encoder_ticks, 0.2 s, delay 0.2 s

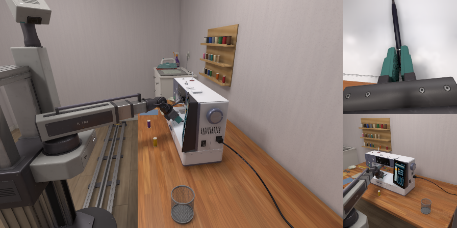R joints -26 64 63 -13 -49 20, 646 255 113, 67 13 -73, 19 -98 0, 8. Torso joints 517. Base. Camera 436 -775 585, 14 91 -38, 99 -15 0
1753,64,63,1898,1491,2274,8,517,0,0,2048

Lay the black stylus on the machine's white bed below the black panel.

1753,63,63,1898,1491,2274,22,517,0,0,2048
